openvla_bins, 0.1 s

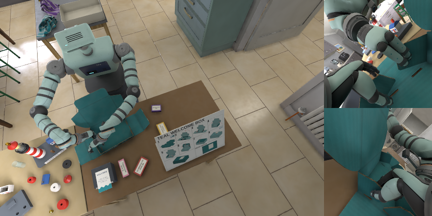R -459 188 1091, 2 35 94, 88 -46 16, 0, tips 14 32 104, 17 43 105, 4 43 106. L -416 254 1059, -9 56 82, 82 -43 38, 63, tips 12 -1 104, 18 -77 105, 4 -77 105. Base. Camera 1878, -4 -45 -89

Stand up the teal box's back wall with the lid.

128 128 128 128 128 128 0 128 128 128 128 128 128 128 128 128 128 121 117 128 128 128 202 128 128 128 128 128 128 128 128 128 128 128 128
